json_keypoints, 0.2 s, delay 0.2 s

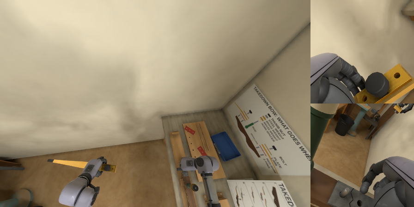R 264 -200 71, 0 0 -100, 2 100 0, 19, tips 15 22 109, 23 69 110, 5 43 67, -11 40 59, -27 38 55. L 262 323 173, 0 0 -100, -100 8 0, 32, tips 14 -24 124, 23 -71 125, 5 -71 125, -12 -43 56, -28 -40 51. Base. Head 0 58. Camera 229 0 968, 53 0 -85, 0 -100 0
{"right": {"points": [264.6, -199.8, 191.0, 263.9, -219.9, 71.1, 264.6, -180.9, 70.9], "thumb": [15.3, 22.1, 108.6], "index": [22.9, 68.8, 109.7], "middle": [5.0, 43.5, 67.3], "ring": [-11.5, 40.2, 59.3], "little": [-27.1, 37.6, 54.6]}, "left": {"points": [261.9, 322.9, 293.2, 235.6, 325.1, 173.3, 287.9, 320.6, 173.2], "thumb": [13.7, -23.6, 124.2], "index": [22.6, -70.9, 125.2], "middle": [5.0, -71.3, 125.2], "ring": [-11.8, -42.9, 55.6], "little": [-27.7, -40.0, 51.1]}, "base": [0.0, 0.0, 0.000], "head": [0.000, 1.011]}

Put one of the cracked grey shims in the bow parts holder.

{"right": {"points": [264.4, -200.0, 208.9, 263.8, -212.0, 89.0, 264.2, -189.0, 88.9], "thumb": [15.5, 27.7, 107.3], "index": [22.9, 63.9, 108.4], "middle": [5.0, 44.5, 64.3], "ring": [-11.5, 42.0, 57.3], "little": [-27.1, 38.6, 53.3]}, "left": {"points": [262.0, 322.8, 294.0, 243.0, 324.4, 174.0, 280.7, 321.2, 173.9], "thumb": [15.7, -45.5, 118.2], "index": [21.7, -59.4, 123.2], "middle": [5.0, -60.5, 122.1], "ring": [-11.7, -43.0, 55.6], "little": [-27.5, -40.1, 51.0]}}
